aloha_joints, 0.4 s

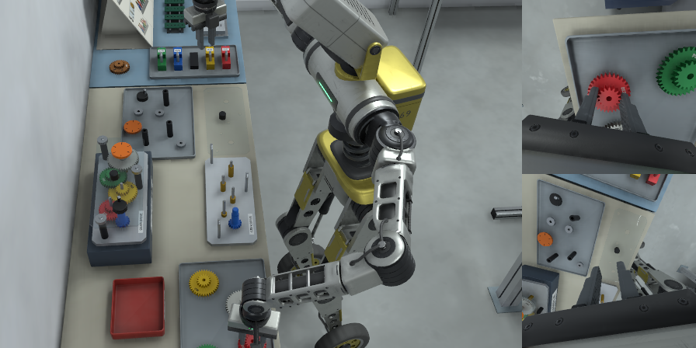R joints 122 92 -98 122 -78 111 107, 295 -394 1121, 0 0 -100, -97 -26 0, 26. L joints 93 64 -120 88 -88 62 -98, 440 402 877, 0 0 -100, 86 -52 0, 34. Torso joints 468. Base. Camera 726 1016 2261, -27 -60 -76, -93 36 5
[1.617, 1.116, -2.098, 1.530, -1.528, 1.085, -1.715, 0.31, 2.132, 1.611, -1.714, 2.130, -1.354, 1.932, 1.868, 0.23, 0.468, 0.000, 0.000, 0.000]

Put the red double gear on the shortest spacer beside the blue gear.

[1.700, 1.140, -2.068, 1.642, -1.544, 1.187, -1.630, 0.22, 2.132, 1.612, -1.714, 2.129, -1.355, 1.932, 1.866, 0.23, 0.468, 0.000, 0.000, 0.000]
